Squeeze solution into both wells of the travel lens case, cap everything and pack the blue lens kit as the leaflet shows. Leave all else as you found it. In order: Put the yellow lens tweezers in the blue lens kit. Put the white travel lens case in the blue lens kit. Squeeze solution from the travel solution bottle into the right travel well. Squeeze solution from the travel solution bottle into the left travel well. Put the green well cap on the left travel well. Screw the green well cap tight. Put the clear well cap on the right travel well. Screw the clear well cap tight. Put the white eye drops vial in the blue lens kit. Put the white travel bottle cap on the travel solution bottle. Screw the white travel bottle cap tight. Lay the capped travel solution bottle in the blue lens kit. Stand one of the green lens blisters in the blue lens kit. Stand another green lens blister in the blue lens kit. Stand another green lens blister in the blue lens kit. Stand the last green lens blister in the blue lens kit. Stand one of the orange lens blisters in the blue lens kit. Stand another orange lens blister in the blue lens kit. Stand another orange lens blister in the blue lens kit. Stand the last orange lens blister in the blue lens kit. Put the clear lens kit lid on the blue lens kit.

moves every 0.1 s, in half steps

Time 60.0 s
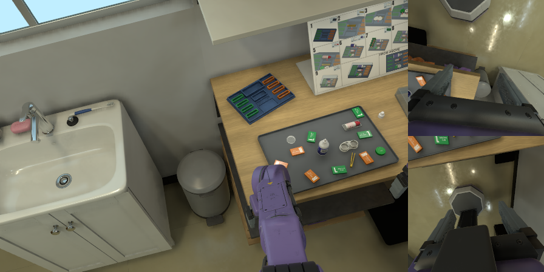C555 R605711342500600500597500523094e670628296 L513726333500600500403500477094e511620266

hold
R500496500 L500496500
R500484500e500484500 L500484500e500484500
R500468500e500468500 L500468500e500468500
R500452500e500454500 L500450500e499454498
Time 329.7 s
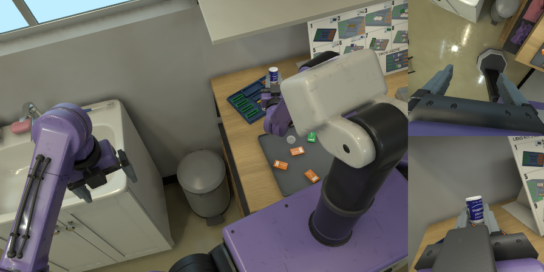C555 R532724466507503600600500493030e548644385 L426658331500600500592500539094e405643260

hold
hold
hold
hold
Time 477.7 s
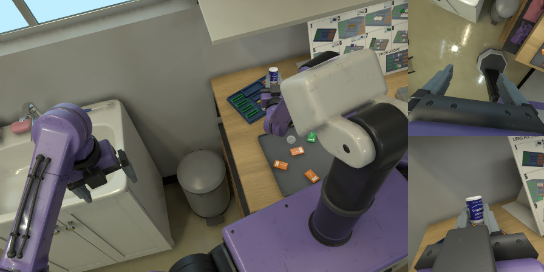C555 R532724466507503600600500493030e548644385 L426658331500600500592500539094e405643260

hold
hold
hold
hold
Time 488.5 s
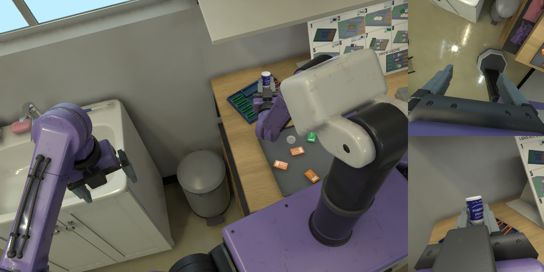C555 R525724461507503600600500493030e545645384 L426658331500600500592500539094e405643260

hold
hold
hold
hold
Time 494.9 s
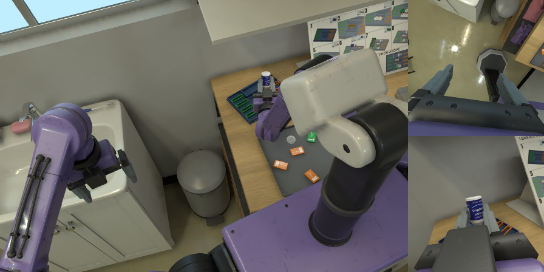C555 R525724461507503600600500493030e545645384 L426658331500600500592500539094e405643260

hold
hold
hold
hold
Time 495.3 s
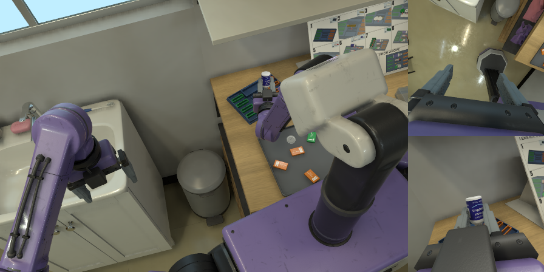C555 R525724461507503600600500493030e545645384 L426658331500600500592500539094e405643260

hold
hold
hold
hold
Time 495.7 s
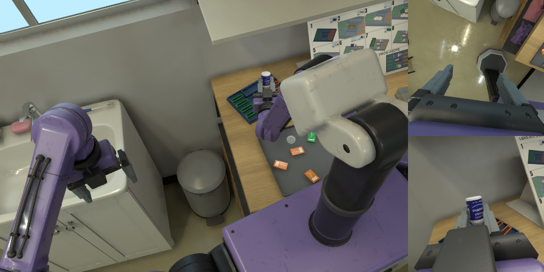C555 R525724461507503600600500493030e545645384 L426658331500600500592500539094e405643260

hold
hold
hold
hold
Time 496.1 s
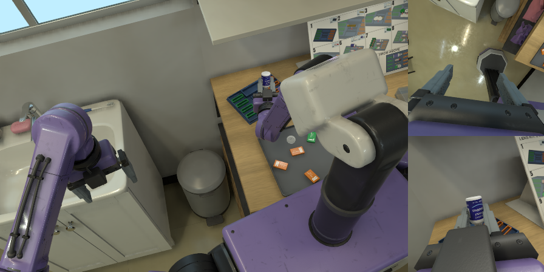C555 R525724461507503600600500493030e545645384 L426658331500600500592500539094e405643260

hold
hold
hold
hold
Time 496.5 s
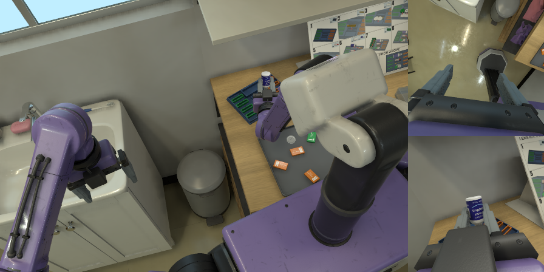C555 R525724461507503600600500493030e545645384 L426658331500600500592500539094e405643260

hold
hold
hold
hold
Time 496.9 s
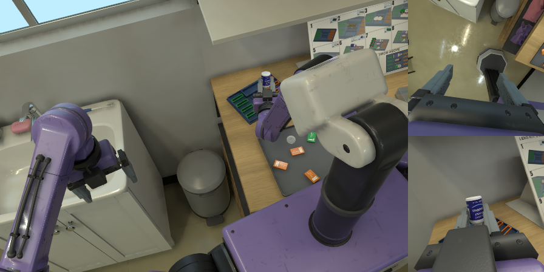C555 R525724461507503600600500493030e545645384 L426658331500600500592500539094e405643260

hold
hold
hold
hold
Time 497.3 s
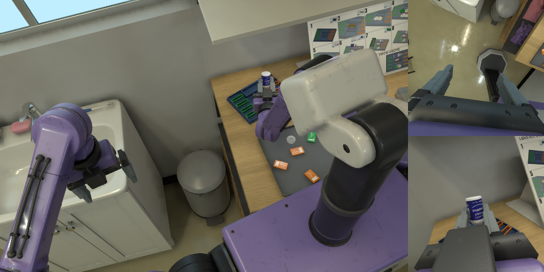C555 R525724461507503600600500493030e545645384 L426658331500600500592500539094e405643260

hold
hold
hold
hold
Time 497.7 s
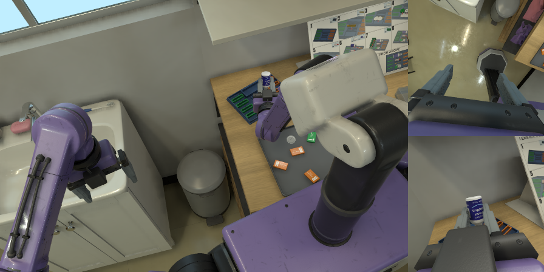C555 R525724461507503600600500493030e545645384 L426658331500600500592500539094e405643260

hold
hold
hold
hold
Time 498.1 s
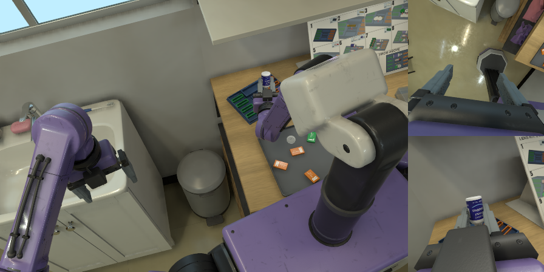C555 R525724461507503600600500493030e545645384 L426658331500600500592500539094e405643260

hold
hold
hold
hold
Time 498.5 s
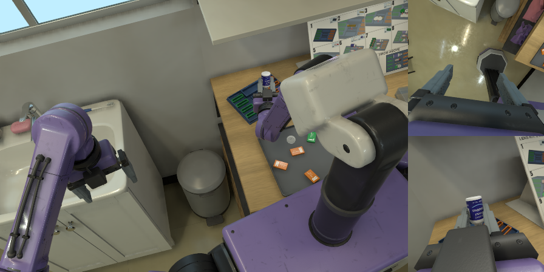C555 R525724461507503600600500493030e545645384 L426658331500600500592500539094e405643260

hold
hold
hold
hold
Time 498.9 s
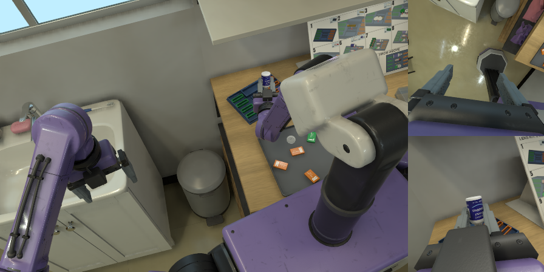C555 R525724461507503600600500493030e545645384 L426658331500600500592500539094e405643260

hold
hold
hold
hold
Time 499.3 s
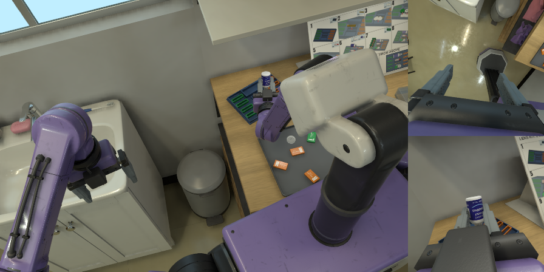C555 R525724461507503600600500493030e545645384 L426658331500600500592500539094e405643260

hold
hold
hold
hold
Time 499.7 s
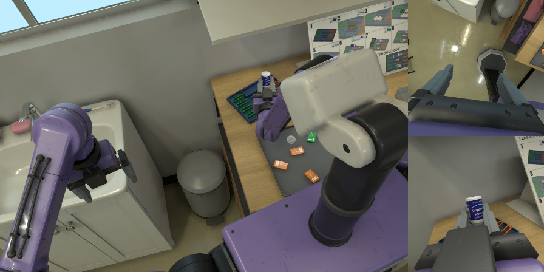C555 R525724461507503600600500493030e545645384 L426658331500600500592500539094e405643260

hold
hold
hold
hold
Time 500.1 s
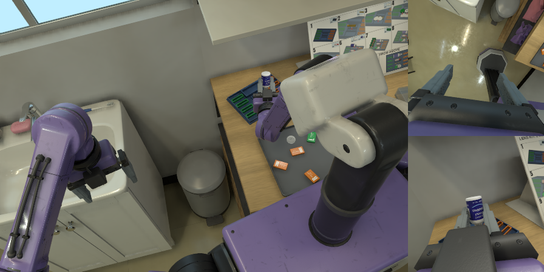C555 R525724461507503600600500493030e545645384 L426658331500600500592500539094e405643260

hold
hold
hold
hold
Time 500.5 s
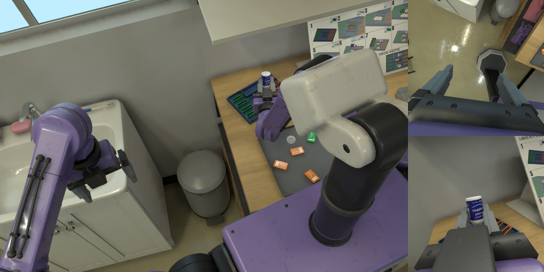C555 R525724461507503600600500493030e545645384 L426658331500600500592500539094e405643260

hold
hold
hold
hold
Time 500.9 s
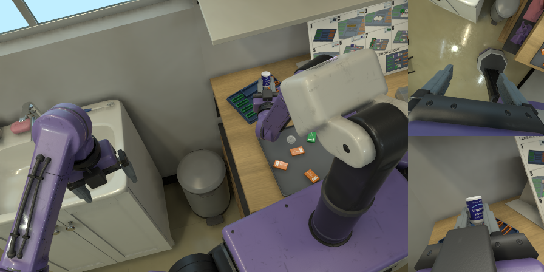C555 R525724461507503600600500493030e545645384 L426658331500600500592500539094e405643260

hold
hold
hold
hold
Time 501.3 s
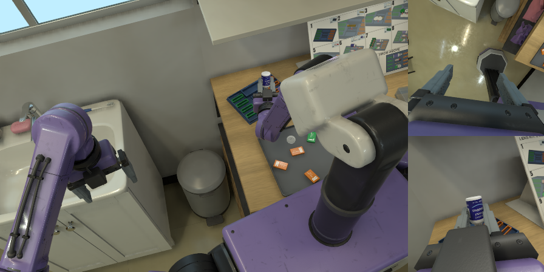C555 R525724461507503600600500493030e545645384 L426658331500600500592500539094e405643260

hold
hold
hold
hold
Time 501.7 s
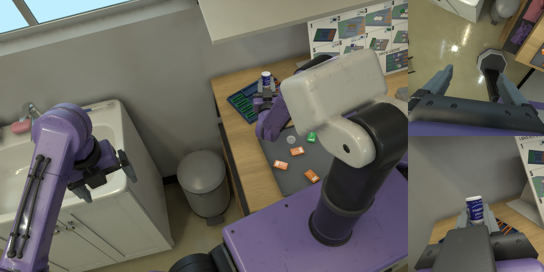C555 R525724461507503600600500493030e545645384 L426658331500600500592500539094e405643260

hold
hold
hold
hold
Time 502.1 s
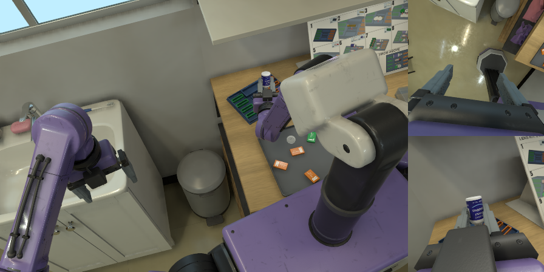C555 R525724461507503600600500493030e545645384 L426658331500600500592500539094e405643260

hold
hold
hold
hold
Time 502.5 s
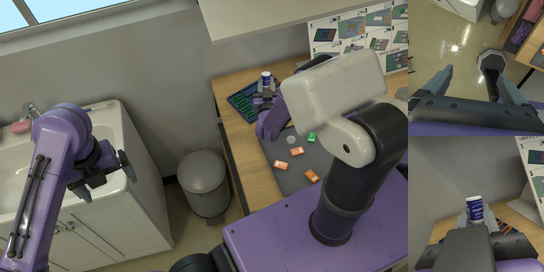C555 R525724461507503600600500493030e545645384 L426658331500600500592500539094e405643260

hold
hold
hold
hold
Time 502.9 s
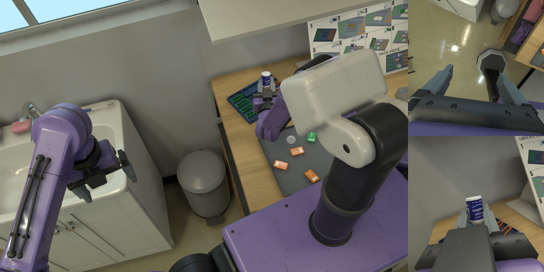C555 R525724461507503600600500493030e545645384 L426658331500600500592500539094e405643260

hold
hold
hold
hold
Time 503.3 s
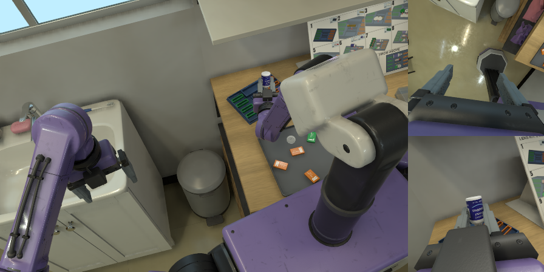C555 R525724461507503600600500493030e545645384 L426658331500600500592500539094e405643260

hold
hold
hold
hold
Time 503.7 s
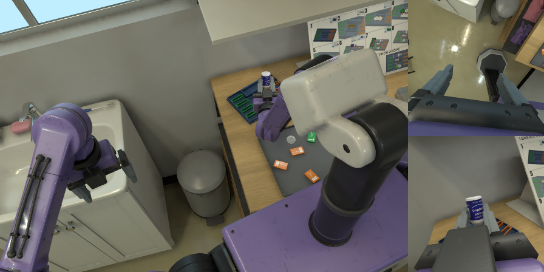C555 R525724461507503600600500493030e545645384 L426658331500600500592500539094e405643260

hold
hold
hold
hold
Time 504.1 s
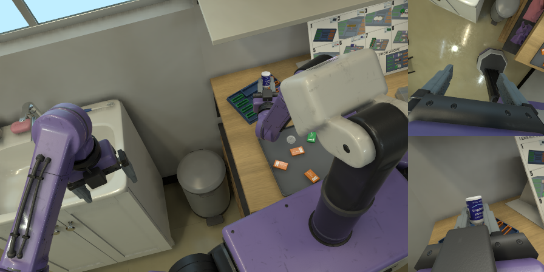C555 R525724461507503600600500493030e545645384 L426658331500600500592500539094e405643260

hold
hold
hold
hold
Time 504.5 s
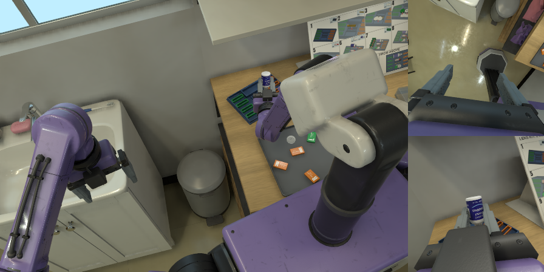C555 R525724461507503600600500493030e545645384 L426658331500600500592500539094e405643260

hold
hold
hold
hold
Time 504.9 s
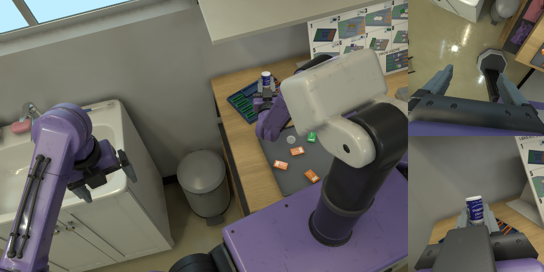C555 R525724461507503600600500493030e545645384 L426658331500600500592500539094e405643260

hold
hold
hold
hold
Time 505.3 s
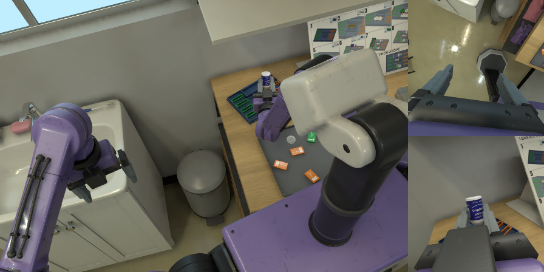C555 R525724461507503600600500493030e545645384 L426658331500600500592500539094e405643260

hold
hold
hold
hold
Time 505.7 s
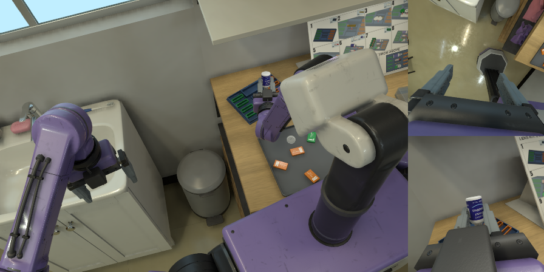C555 R525724461507503600600500493030e545645384 L426658331500600500592500539094e405643260

hold
hold
hold
hold
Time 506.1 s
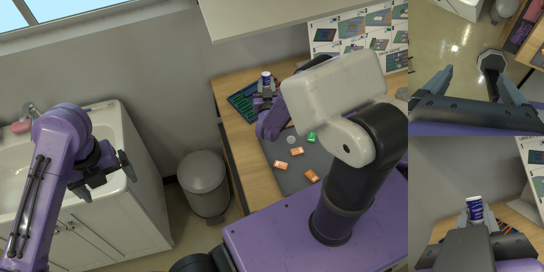C555 R525724461507503600600500493030e545645384 L426658331500600500592500539094e405643260

hold
hold
hold
hold
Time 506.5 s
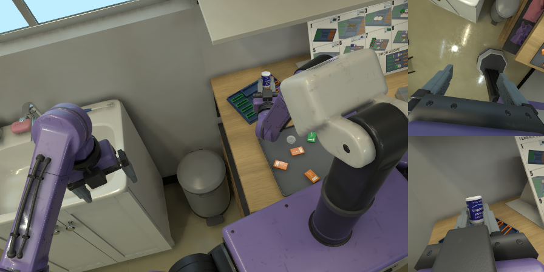C555 R525724461507503600600500493030e545645384 L426658331500600500592500539094e405643260

hold
hold
hold
hold
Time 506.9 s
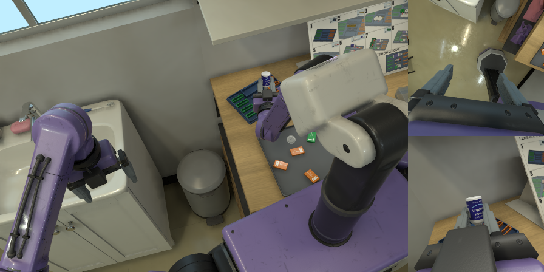C555 R525724461507503600600500493030e545645384 L426658331500600500592500539094e405643260

hold
hold
hold
hold
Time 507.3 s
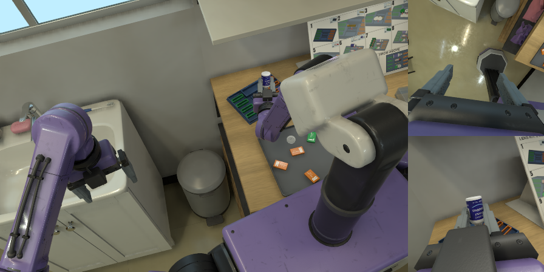C555 R525724461507503600600500493030e545645384 L426658331500600500592500539094e405643260

hold
hold
hold
hold
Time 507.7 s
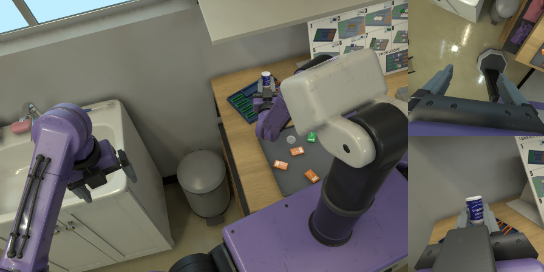C555 R525724461507503600600500493030e545645384 L426658331500600500592500539094e405643260

hold
hold
hold
hold
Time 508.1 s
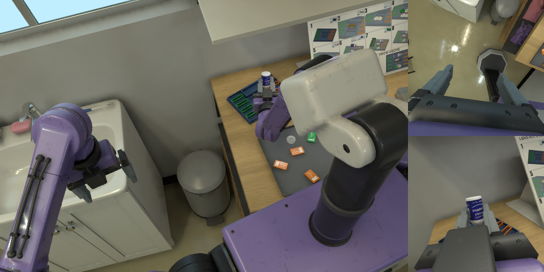C555 R525724461507503600600500493030e545645384 L426658331500600500592500539094e405643260

hold
hold
hold
hold
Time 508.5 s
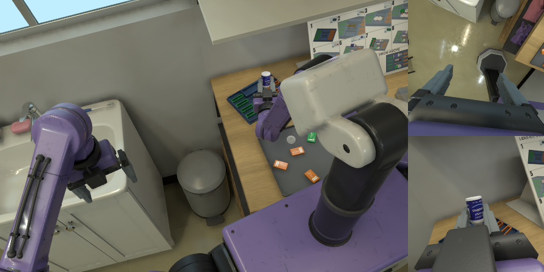C555 R525724461507503600600500493030e545645384 L426658331500600500592500539094e405643260

hold
hold
hold
hold
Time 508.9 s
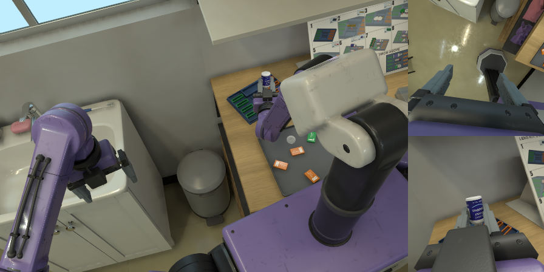C555 R525724461507503600600500493030e545645384 L426658331500600500592500539094e405643260

hold
hold
hold
hold
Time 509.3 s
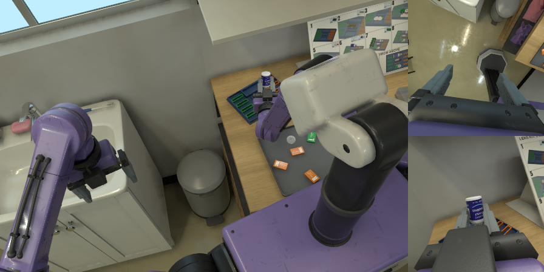C555 R525724461507503600600500493030e545645384 L426658331500600500592500539094e405643260

hold
hold
hold
hold
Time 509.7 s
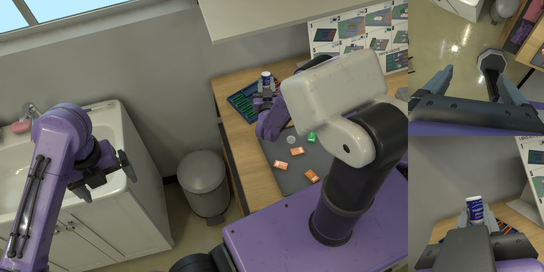C555 R525724461507503600600500493030e545645384 L426658331500600500592500539094e405643260

hold
hold
hold
hold
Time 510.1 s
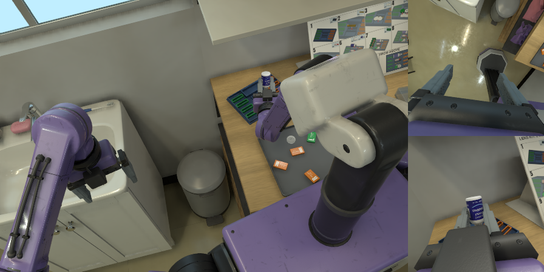C555 R525724461507503600600500493030e545645384 L426658331500600500592500539094e405643260

hold
hold
hold
hold
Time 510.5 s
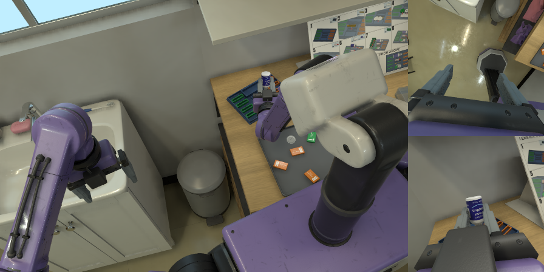C555 R525724461507503600600500493030e545645384 L426658331500600500592500539094e405643260

hold
hold
hold
hold
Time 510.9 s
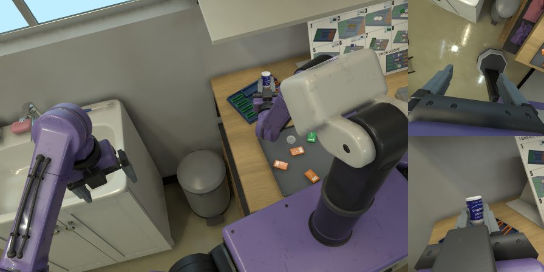C555 R525724461507503600600500493030e545645384 L426658331500600500592500539094e405643260

hold
hold
hold
hold
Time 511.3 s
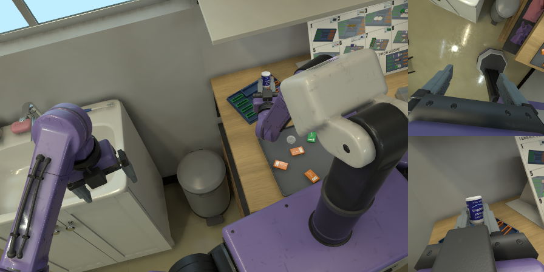C555 R525724461507503600600500493030e545645384 L426658331500600500592500539094e405643260

hold
hold
hold
hold
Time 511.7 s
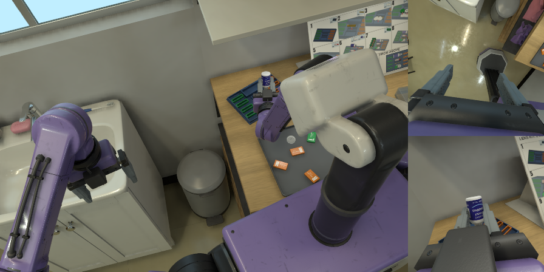C555 R525724461507503600600500493030e545645384 L426658331500600500592500539094e405643260

hold
hold
hold
hold
